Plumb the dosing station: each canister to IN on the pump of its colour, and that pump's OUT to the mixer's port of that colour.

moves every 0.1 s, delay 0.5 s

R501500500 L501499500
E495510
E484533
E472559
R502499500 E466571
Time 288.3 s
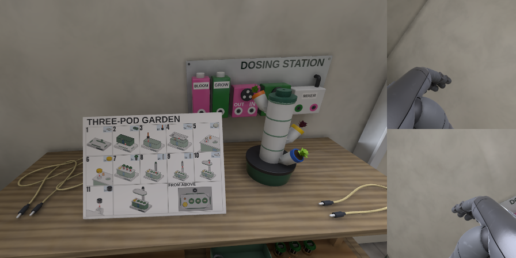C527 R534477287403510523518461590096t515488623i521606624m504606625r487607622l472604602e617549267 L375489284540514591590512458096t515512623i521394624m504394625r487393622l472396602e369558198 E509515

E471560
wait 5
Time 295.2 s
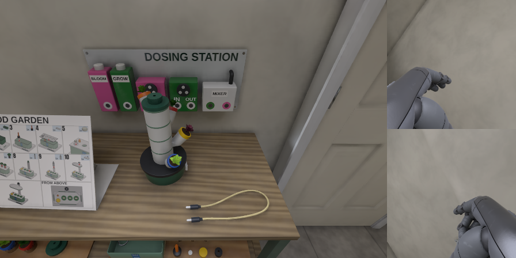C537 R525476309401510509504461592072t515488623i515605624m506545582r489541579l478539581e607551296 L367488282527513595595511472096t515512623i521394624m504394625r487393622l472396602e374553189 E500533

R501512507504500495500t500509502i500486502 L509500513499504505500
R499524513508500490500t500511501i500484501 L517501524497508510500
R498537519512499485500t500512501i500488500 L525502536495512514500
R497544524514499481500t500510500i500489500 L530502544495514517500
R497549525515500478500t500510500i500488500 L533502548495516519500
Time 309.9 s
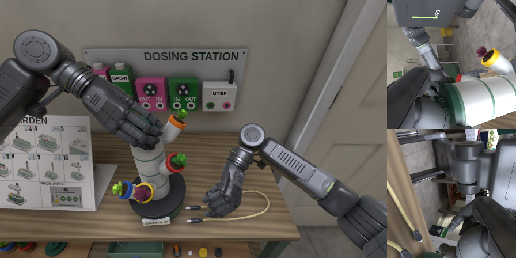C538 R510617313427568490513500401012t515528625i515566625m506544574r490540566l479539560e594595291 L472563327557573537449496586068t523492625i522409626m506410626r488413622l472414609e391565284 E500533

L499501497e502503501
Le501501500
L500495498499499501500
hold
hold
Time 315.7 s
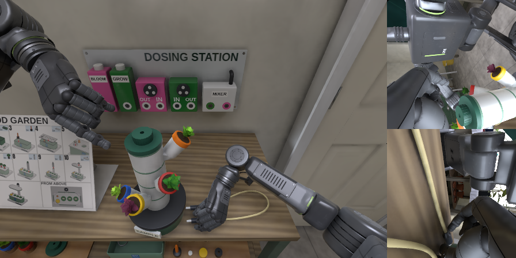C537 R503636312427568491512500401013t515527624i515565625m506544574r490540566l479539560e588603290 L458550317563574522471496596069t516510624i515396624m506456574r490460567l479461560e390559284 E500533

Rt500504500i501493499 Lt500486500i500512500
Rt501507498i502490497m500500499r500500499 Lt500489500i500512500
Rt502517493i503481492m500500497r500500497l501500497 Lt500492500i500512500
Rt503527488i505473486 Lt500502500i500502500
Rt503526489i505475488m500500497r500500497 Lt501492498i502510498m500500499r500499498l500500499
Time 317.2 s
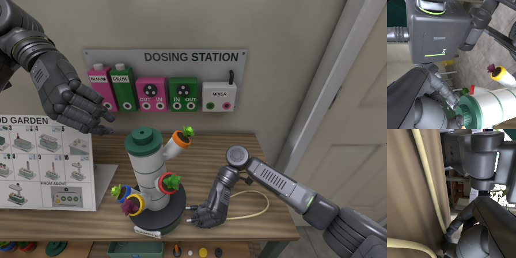C537 R503635312427568491512500401003t515533624i516557625m506544567r490540559l479539554e588603290 L458550317563574522471496596007t515470624i516439624m506457574r490460565l478461559e390559284 E500533

R501499499t502518493i503482492r499501499
R501493499t502521492i503479491r500501499 L498496505499496498500
R501483500t502515495i503485494l500501500 L494493512497492496500
R505471503501503500500t501511497i500489496r500501499e509488505 L490490521494487493500
R510463506501506500500t502511497i499488496e516485503 L487487527492484490500
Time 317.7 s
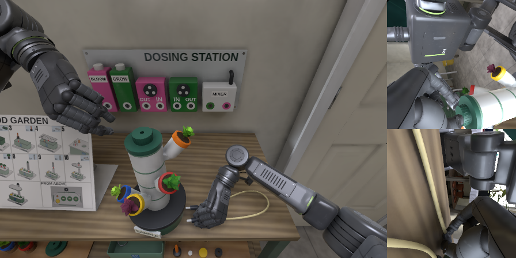C537 R503635312427568491512499401003t515533624i517557625m506545563r490541557l479540551e588603290 L458550317563574522471496596012t515472624i515434625m506457574r490460567l479461560e390559285 E500533

R518456510500511500500t503511497e523483499 L485485532491481488500
R523452513500515500500i502488496e526482496 L485484533491480487500
R526449515500517500500e527480494 L487488530490479487500
R526450515500517501500e525479494 L491493526488480489500
R523448518500517502500e521478496 L494498521486480490500
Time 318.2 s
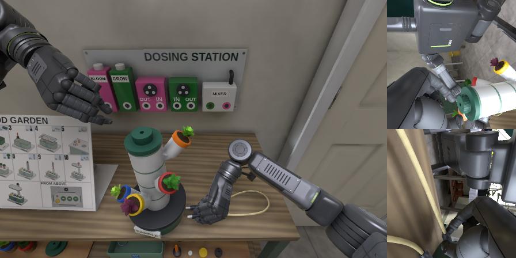C537 R505626314427568494508500400003t515533624i516557625m506545562r490543556l478542551e592599291 L455547325566570527457506590012t515472624i515434625m506457574r490460567l479461560e389560283 E500533

R518449520500518502500e516479498 L498501518485480491500
R510449523501518503500e510481502 L500505514484481491500
R504449525502518504500e505481505 L501506512483482492500
R497450527503518506500e500482508 L503509510482482492500
R493451528503517507500e496482510 L504509509482483493500
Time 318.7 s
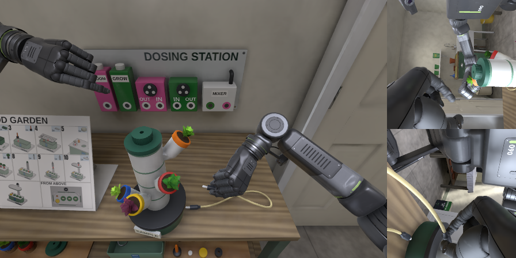C537 R516604322427568513483500401003t516533624i516557626m506545562r490543556l478542551e602591289 L448542339569563537435530570012t515472624i515434625m506457574r490460567l479461560e387561281 E500533

R489453529504517507500t501513496i502488495 L505512507481483493500
R486454530504517507500 L505512507481483493500
R483454530504517508500t500513496 L506513506481483493500e490502486
R481455530505516508500t500516494i502485494 L507513505481484493500e490499486
R481456530505516508500t501519493i503482493 L507513504481484494500
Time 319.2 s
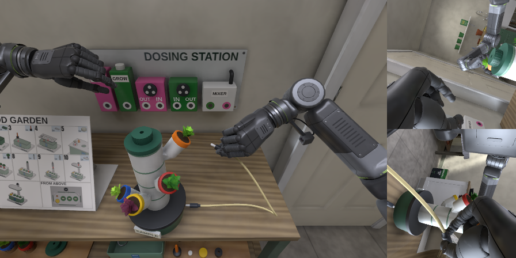C537 R517577337431561538451500413003t516533624i516557626m506545562r490543556l478542551e606580292 L448546347565565540424558530012t515472624i515434625m506457574r490460567l479461560e382566274 E500533

R481455529505516508500t502521492i504479491 L507514504481484494500
R482454528505516508500t503524491i505477490e485477512 L507513504481484493500
R483452527505516508500t503526489i505474487 L507514505480484493500
R485451525504516507500i505474488 L507514505480484493500
R486450524504516507500 L507514505481484493500
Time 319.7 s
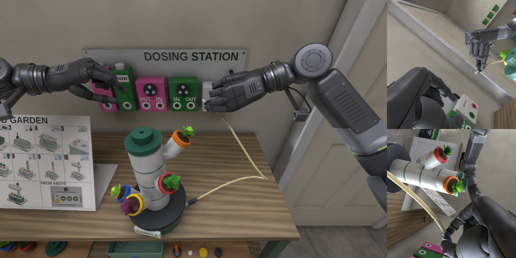C537 R510556351437551558431498427003t515533624i516557625m506545562r490543556l478542551e601573297 L451552350563569536429570491012t515472624i515434625m506457574r490460567l479461560e378567269 E500533

R488448522504516507500 L508514506480484493500
R489446519504515506500 L507515507480484494500
R493444515503515506500e482462504 L507515509479485495500
R495442512502514505500e482458501 L507516510478486495500
R498443509502514505500 L508516512477487496500e507484513
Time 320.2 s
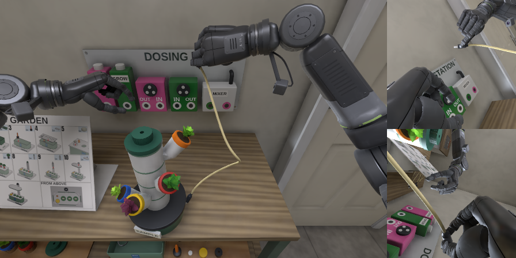C537 R500530367451538578414491450002t516534624i516557625m506545562r490543556l478542551e590559304 L454561353563572529448567447012t515472624i515434625m506457574r490460567l479461560e374565263 E500533

R499444508502513504500 L508518515477488497500
R500451506502511504500 L507516518478490498500
R500461504501509503500 L507518520477492500500
R500470503501507502500 L506516520479495501500
R500473502501506502500 L506514519481496501500
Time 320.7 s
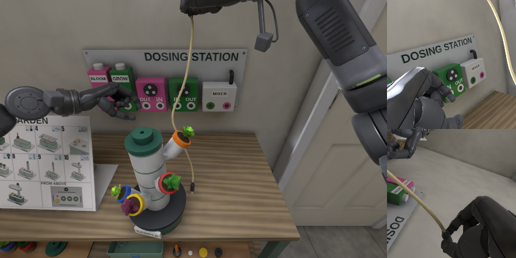C538 R497505375466532589406484470002t516534624i516557626m506545562r490543556l478542551e583544306 L457569357564574519469548418012t515472624i515434625m506457574r490460567l479461560e375560264 E500533

R501475502501505502500 L505514517483497501500
R500476501501505502500t502520493i504479491 L505511514485497500500
R501483500t501511496i502487495 L503507508490498500500
R501491499501502501500t501510497i502488496
hold
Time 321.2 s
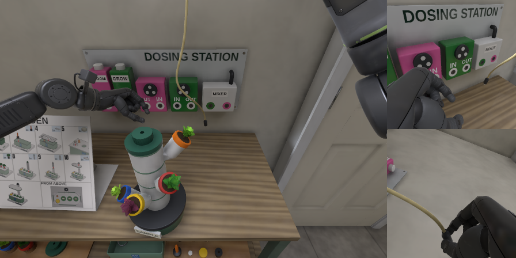C537 R497485379480529594403480485002t516534624i516557626m506545562r490543556l478542551e574528304 L459578366565576499482515403012t515472624i515434625m506457574r490460567l479461560e382555275 E500533

L502498499
hold
hold
hold
R502499498
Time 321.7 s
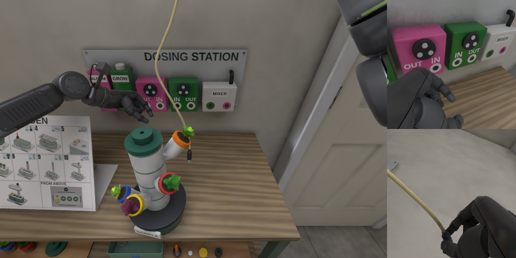C537 R496477380485527595403478491003t515533624i516557626m506545562r490543556l478542551e569521302 L460582371565575488485497401012t515472624i515434625m506457574r490460567l479461560e389555283 E500533

R503499498
hold
hold
hold
hold
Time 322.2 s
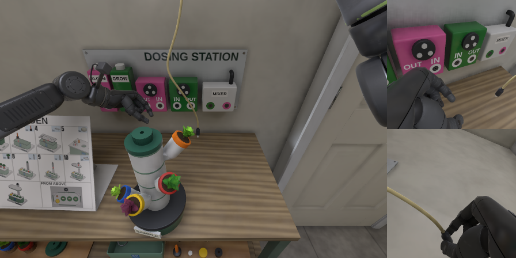C537 R496477380485527595403477491003t515533624i516557625m506545562r490543556l478542551e569522302 L461582371565575488486497401012t515472624i515434625m506457574r490460567l479461560e389555283 E500533

hold
hold
hold
hold
hold
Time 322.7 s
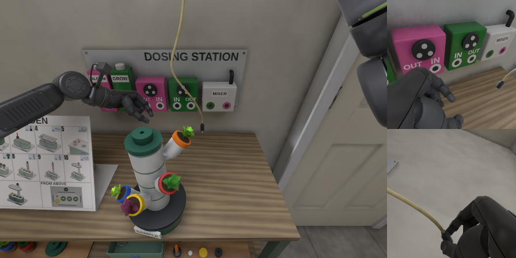C537 R497478380485527595403477491003t515533624i516557625m506545562r490543556l478542551e569522302 L461582371565575488485497401012t515472624i515434625m506457574r490460567l479461560e389555283 E500533

hold
hold
hold
hold
hold
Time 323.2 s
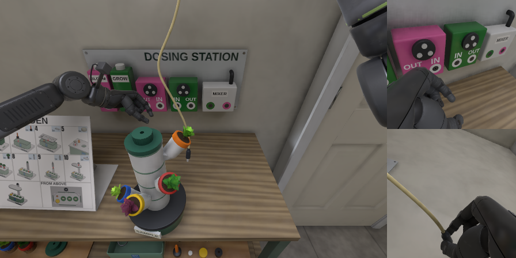C537 R497478380485527595403477491003t515533624i516557625m506545562r490543556l478542551e569522302 L461582371565575488486497401012t515472624i515434625m506457574r490460567l479461560e389555283 E500533

hold
hold
hold
hold
Rt501513496i502489496
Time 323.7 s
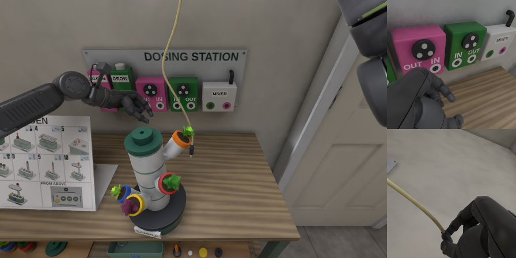C537 R497478380485527595403477491003t515533624i516557625m506545562r490543556l478542551e569522302 L461582371565575488486497401012t515472624i515434625m506457574r490460567l479461560e389555283 E500533

hold
hold
hold
hold
hold
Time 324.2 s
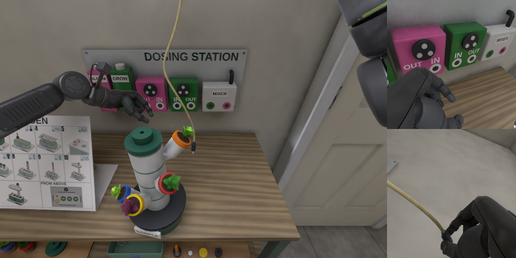C537 R497478380485527595403477491003t515533624i516557625m506545562r490543556l478542551e569522302 L461582371565575488486497401012t515472624i515434625m506457574r490460567l479461560e389555283 E500533

hold
hold
hold
hold
hold
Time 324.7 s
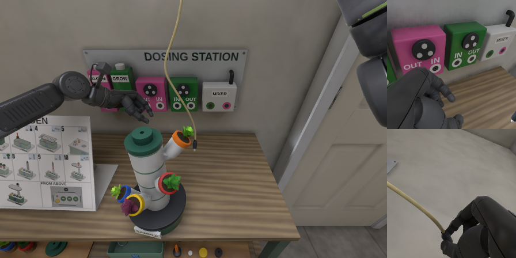C537 R497478380485527595403477491003t515533624i516557626m506545562r490543556l478542551e569522302 L461582371565575488485497401012t515472624i515434625m506457574r490460567l479461560e389555283 E500533

hold
hold
hold
hold
hold
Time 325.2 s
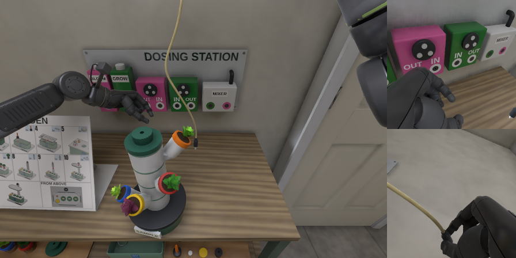C537 R497478380485527595403477491003t515533624i516557626m506545562r490543556l478542551e569522302 L461582371565575488486497401012t515472624i515434625m506457574r490460567l479461560e389555283 E500533

hold
hold
hold
hold
hold
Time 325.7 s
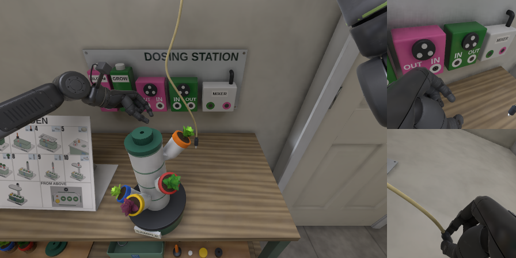C537 R497478380485527595403477491003t515533624i516557626m506545562r490543556l478542551e569522302 L461582371565575488486497401012t515472624i515434625m506457574r490460567l479461560e389555283 E500533

hold
hold
hold
hold
hold
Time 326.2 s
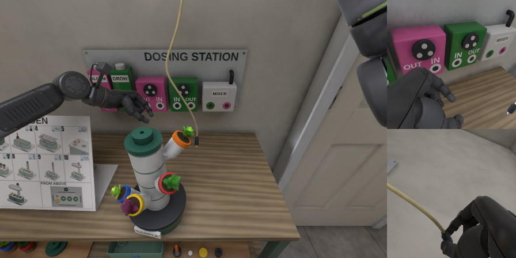C537 R497478380485527595403477491003t515533624i516557626m506545562r490543556l478542551e569522302 L461582371565575488486497401012t515472624i515434625m506457574r490460567l479461560e389555283 E500533

hold
hold
hold
hold
hold
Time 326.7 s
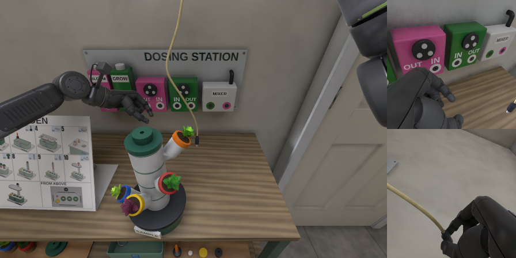C537 R497478380485527595403477491003t515533624i516557626m506545562r490543556l478542551e569522302 L461582371565575488486497401012t515472624i515434625m506457574r490460567l479461560e389555283 E500533

L511503498499503500500t500503500i500498500
L523508498499507499500i500497500e513503512
L537515497498511498500
L543517497498513498500
L549520496497514498500
L550520496497514498500
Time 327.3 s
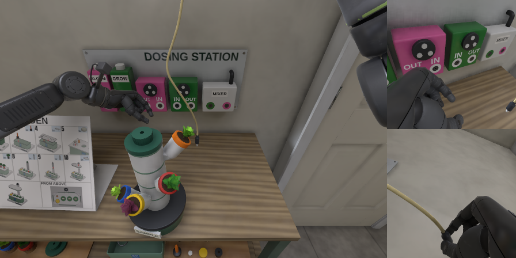C537 R497478380485527595403477491003t515533624i516557626m506545562r490543556l478542551e569522302 L461582371565575488486497401012t515472624i515434625m506457574r490460567l479461560e389555283 E500533

L550520494497514497500e538515522
Rt502513496i501490496 L546518493498512498500
L538514490499507499500
L528511488499503500500
L518507489
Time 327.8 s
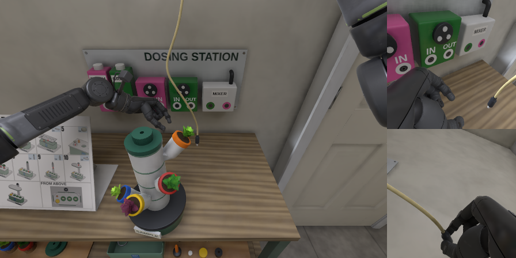C537 R497478380485527595403477491003t515533624i516557626m506545562r490543556l478542551e569522302 L480591370563572472466494406017t515475624i515431625m506457574r490460567l479461560e402561294 E500533

L513505491
L507502494
hold
hold
hold
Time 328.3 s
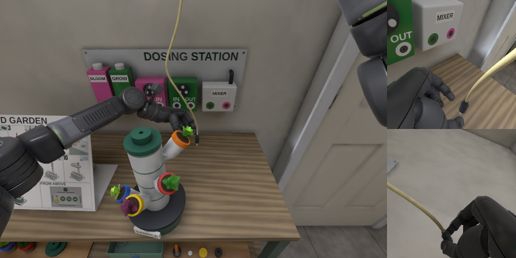C538 R497477379485527595403477491003t516533624i516557625m506545562r490543556l478542551e569522302 L498598366560569460452491413017t515475624i515431625m506457574r490460567l479461560e412566299 E500533

hold
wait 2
L500498499
hold
hold
R500499498 L500498501501500499500t500495500i500504500
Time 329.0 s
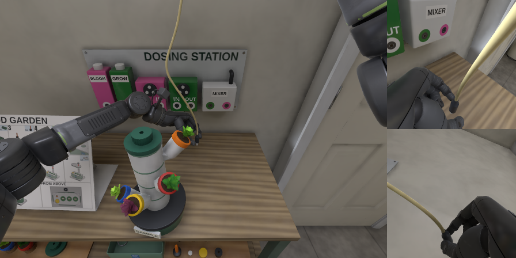C538 R497477379485527595403477491003t516533624i516558625m506545562r490543556l478542551e569522302 L501599364560569461452492412017t515475624i515431625m506457574r490460567l479461560e412566299 E500533

L500498502
L500498501501500499500t500495500i500504500
Lt500496500i500504500
Lt500497500i500504500
L501499499t500497500i500504500
Lt500497500i500505500
Lt500496500i500505500
Lt500496500i501505500
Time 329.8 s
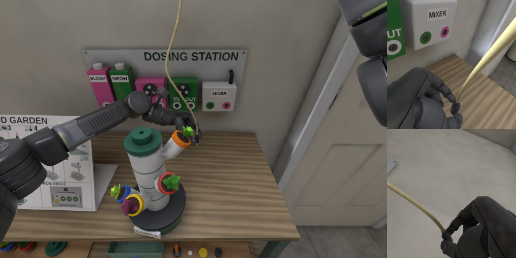C538 R497478379485527595403477491003t516533624i516558625m506545562r490543556l478542551e569522302 L501599365561569461452493412010t515470624i516435625m506457574r490460567l479461560e413566299 E500533

R501500499 L500498499t500495498i501505498r500500499
R505506499499499501500 L500493499502500500500t502485495i503515494m500500497r500500497l500500498
R511514500498499503500 L499487500505501501500t503475489i504524488
R518524501496498505500 L499487503511502502500t503473489i504525488m500500497r500500497l501500497
R522533503495497506500 L500490506516504503500i504526488m500500497r500500497l501499497
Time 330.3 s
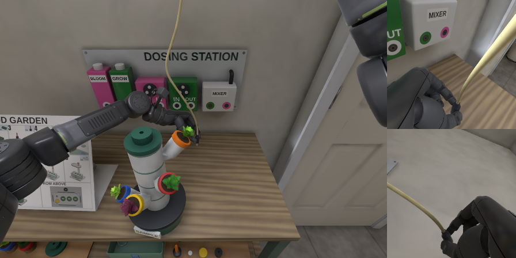C538 R497478379485527595403477491003t516533624i516558625m506545562r490543556l478542551e569522302 L501599365561569461452493412003t515467625i516440626m506457574r490460567l479461560e413566299 E500533

R526541504494495507500e532537503 L500493508520505504500m500500497r500500497e498495500
R529546504494495508500 L499493509522505504500t505474489m500500497r500500497l500500498
R532549504494495509500t501513496i502487496 L498493509523505504500i505525488m500500497r500500497l500500498
R531549504494495509500t501512496i502489496 L497494509523505504500
R530549505493495509500t501513496i502487496 L497494509524505504500m500500497r500499497l500499498
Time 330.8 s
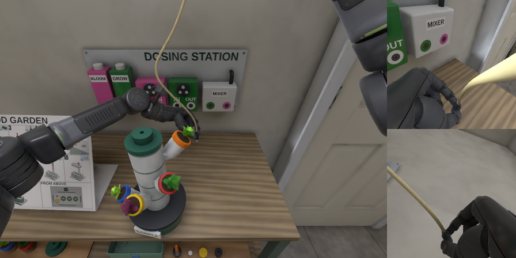C537 R501485380482530594404473490003t516533624i516558625m506545562r490543556l478542551e574527303 L500596366559574467451501413000t514465624i518442625m506457571r490460563l479461557e412565299 E500533

R528549505493495509500t501512496i502489496 L498494509523505504500
R526551505493495509500 L498494508523505504500m500500497l500499498
R523552505493495509500e514542489 L497495509523504505500e497503498
R518554505492494510500e509541489 L497495509523504504500t506473488m500499498r500499499l500499499e496504497
R513554505492494511500 L497495508523505504500
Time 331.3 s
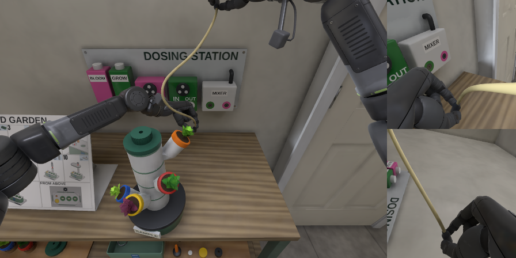C538 R516511383468536587411457486003t516533624i516557625m506545562r490543556l478542551e592552303 L498593373550587496441530425001t514465624i516442625m507456566r490460559l479460553e409564298 E500533

R507557506492494511500 L497496508523505504500
R502557506492494511500 L497496509523505504500r499499499
R494556506491494511500 L497496509523505504500
R489555506491494511500 L497497509523505504500
R485555505491493512500e476531497 L497496509523505504500
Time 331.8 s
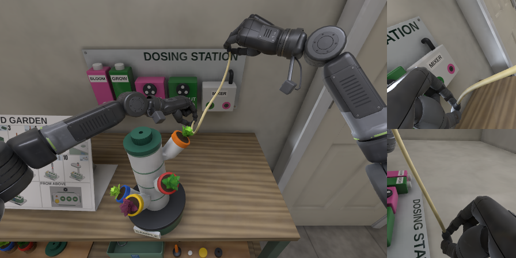C538 R526538386454541579421441484003t516534624i516558625m506545562r490543556l478542551e599573298 L497591379543586527433551446001t515465624i516442625m507456563r490459557l478459551e407567297 E500533

R484555505492493512500 L497496509523505504500t503474488r500499499
R484553505492494511500 L497497509522505504500
R485549506492495510500 L497499509520504504500
R489538510494496507500 L498501512515503503500
R493526513497498504500 L499504515510502502500
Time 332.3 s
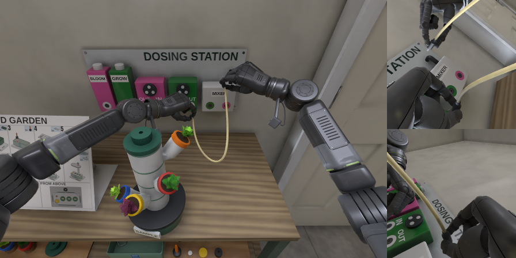C538 R523566389438541566436424487003t516534624i516558625m506545562r490543556l478542551e590593295 L495589385540573555425560474001t517465624i516442625m507455563r490458556l478458551e407575295 E500533

R497512510t501513496i502487496 L500504511
Rt501512496i502489496
hold
hold
Lt502474489
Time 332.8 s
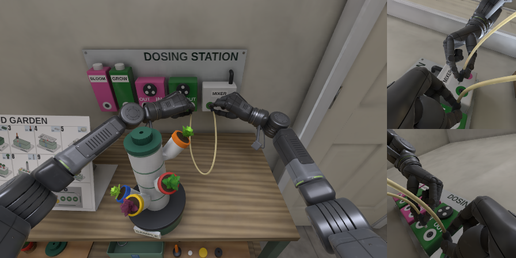C538 R517588393427538556449415492003t516534624i516558625m506545562r490543556l478542551e577600296 L494589392540558571420560497001t517465624i516442625m507455563r490457556l478458551e414587294 E500533

hold
R499498499
R499498499
hold
hold
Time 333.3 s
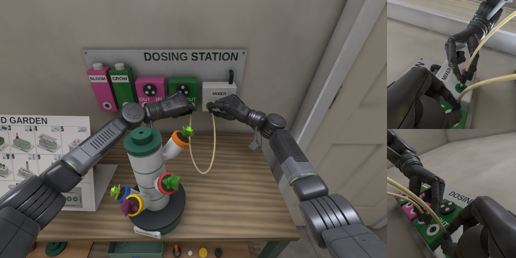C537 R516590394427538556449415492003t516534624i517558625m506545562r490543556l478542551e576599297 L494590393540557572420559498001t517465624i516442625m507455563r490457556l478458551e415588295 E500533

hold
hold
R500499500500504501500 L500499501500501501500
R500499501500508501500t501514495i501487495 L500498502500503501500t503470486i506529485
R500500501500510500500i502486495 L500497503
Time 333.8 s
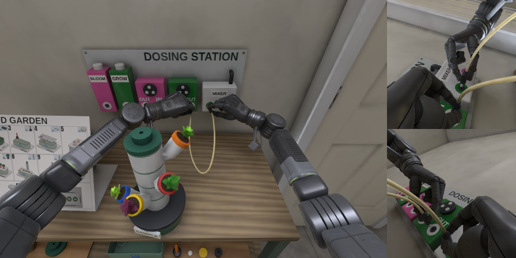C538 R516590394427538556449415492003t516534624i517558625m506545562r490543556l478542551e576599297 L494590393540557572420559498001t516465624i516442625m507455563r490457556l478458551e415588295 E500533

R500499502500510500500t502514495 L500497503500503500500t503469485
R500499503500507500500 L499498504i506530484
R500500504 L500499504
R500499505500500499500 L500499505501501501500
R500499505501499498500 L499499505501501503500
R500499506502498493500e501485510 L498499507502502508500
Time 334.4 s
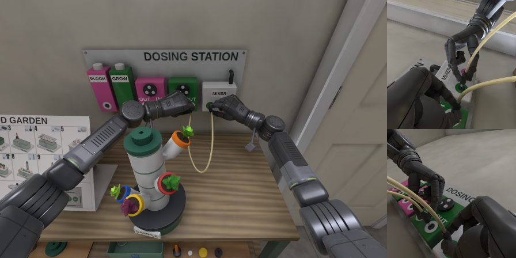C538 R516590395433538563449414497003t515534624i516558625m506545562r490543556l478542551e577604293 L494590394541557571419559500001t516465624i516442625m507455563r490457556l478458551e418588296 E500533

R501500508503498488500t501515495i502484494e504480512 L498499508502502513500
R502500509503498484500t501519493i502481492 L498499510502502516500
R502501510502499483500t501522491i503478490 L498500511501502516500e508472510
R501501507501500488500t502525490i505475489 L498501508501501511500
Rt502527488i506472487
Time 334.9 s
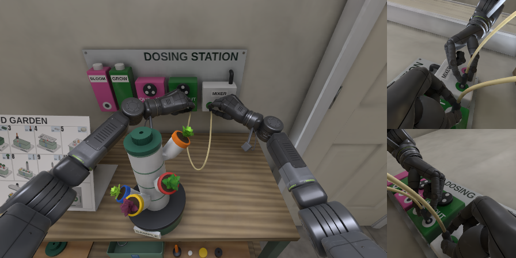C537 R516590398436539566447415498002t516534623i517558626m506545562r490543556l478542551e576602295 L494590397542558570418557503001t516464624i516442625m507455563r490457556l478458551e421586298 E500533

Rt501530486i506470485 L497503506500499502500
Ri506469484
hold
hold
hold
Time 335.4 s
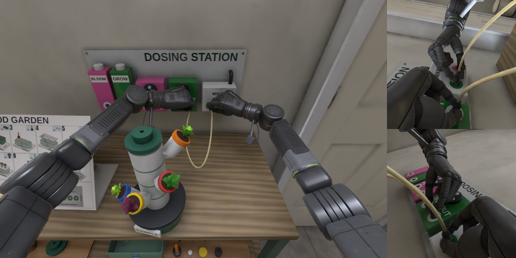C537 R516590401443549566430429493002t517535623i516557625m506545562r490543556l478542551e577594301 L494589400532564569408538508000t517464623i516442625m507455563r490457556l478458551e423577303 E500533

hold
Lt501470486
hold
hold
hold
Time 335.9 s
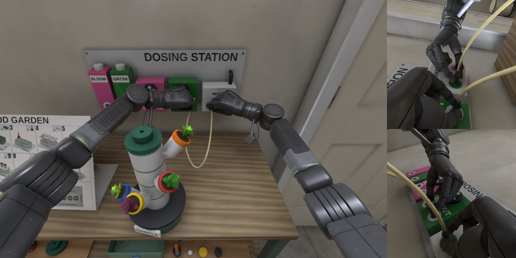C537 R516590401443549566430429493001t518535623i517558625m506545562r490543556l478542551e578594301 L494589400532565569407537508000t517464623i516442625m507455563r490457556l478458551e423576303 E500533

hold
R500501502t500524490i504474488 L498500503t500476490i504525488
R499499498t499509497i501490497 L499499499500498500500t500490497i501510497
R499499496t500499500i500501500 L500499495500496500500t500501500i500499500
R498500493500502500500i500501500 L501500491500494500500
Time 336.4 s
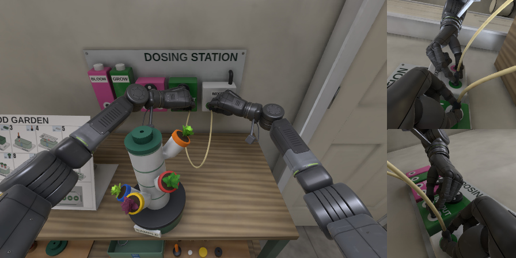C537 R516590401443549566430429493001t518535623i517558625m506545562r490543556l478542551e578594301 L494589400532565569407537508000t517464623i516442625m507455563r490457556l478458551e423576303 E500533

R498500491500503500500t501499500i500502500 L502501488500493500500t501501500i500498500
R498499488500503500500t501498500i500502500 L502501487499494500500t501502500
R498498488500503500500t501497500i500502500 L502499490t501503500i500498500
R498499490
R499500494i500502500m500500501r500500501 Lt499502500i499498500m500500503r500501504l500501502
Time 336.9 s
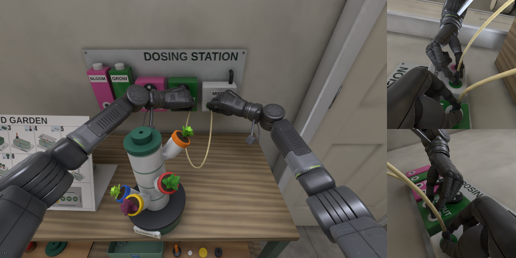C538 R516590399444549567430429494004t517533624i516560626m506545562r490543556l478542551e580596297 L494589397528565570407537503004t516466624i516440626m507455563r490457556l478458551e419576300 E500533

R500499498500501500500t498500500i499502499m500500502r500499502l500500503 Lm500500505r500501503l501503503
Rm500499507r500498506l501498505 Lt498501501m500503506r500502507l501502505
Rt498500501i499501500m500499505r500499504l500499503 Lm500501506r500501504l500501503
Rm500499507r500499506l501498505 Lt499500500m500499504l500500502
Rm500501504r500499505 L499499498500499500500t499495500i500505500m499499505r500500504l500500504
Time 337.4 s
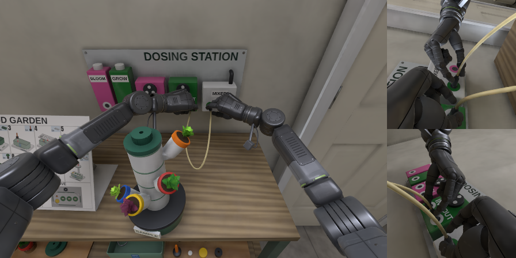C537 R516590395447550569430429497008t518530624i516562626m506545562r490543556l478542551e584599294 L495590394525566571407537498008t517469624i516437626m507455563r490457556l478458551e415575299 E500533

Rt499500500 Lt499494500
Rm500500502r500500502l500500502 L499499498501499499500t500495500i501506500l501500503
Rm500500502r500500501 L499499498t500495500i501506500m500500501
Rr500500501 L499499498500500500500t500495500i500506500
Rm500500502 Lt500495500i500501500
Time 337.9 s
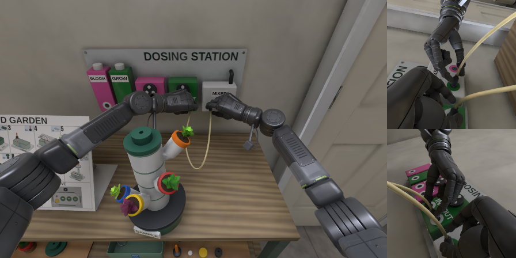C538 R516590395448550569430429498009t516530625i515564626m506544571r490540563l479539557e584599294 L495590394525566571407537498008t515469624i515437626m507456572r490459563l478461557e415575299 E500533

Lt501491497i502511496l500500499
Rm500499501 Lt503471487i506530486m500500497r500500498l500500498
Lt506458476i509543474r500500497l501500497
L501497499t506458476i509543473m500500497
L500496501500500499500t505465482i508536480m500500497r500500497l501499497
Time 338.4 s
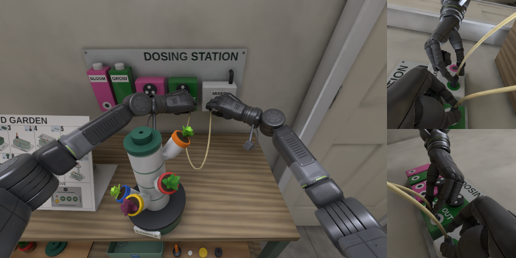C538 R516590395448550569430429498009t515530624i515564626m506544573r490540566l478539559e584599294 L494590394524565572407537497000t515464625i516443627m506457574r490459566l479461560e415575299 E500533

L498497504500500497500t503472488i505529486m500500497r500500497
L496498506500499495500t503475489i505526488m500500497l500500498
L495499508501499493500t503470487i506530485m500500497r500500497l500500498
L496499508501499494500t504466483i507534481m500500497l500500498
Lt505462480i508538478m500500497r500499497l500499498
L497500507501499499500t505459476i509541474m500500497l500499498
